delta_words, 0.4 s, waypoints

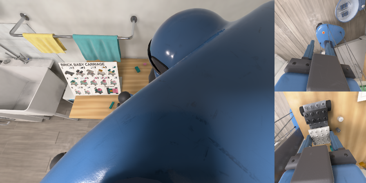R -76 763 202, -1 100 0, 3 0 100, 63. L -328 735 -106, 0 100 0, 60 0 80, 40. Base. Head -53 66. Camera 826, 0 91 41, 100 0 0

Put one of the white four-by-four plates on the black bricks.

R right 1 tipaway 0 open 12 L left 1 up 1 away 1 tipaway 0 B500500500
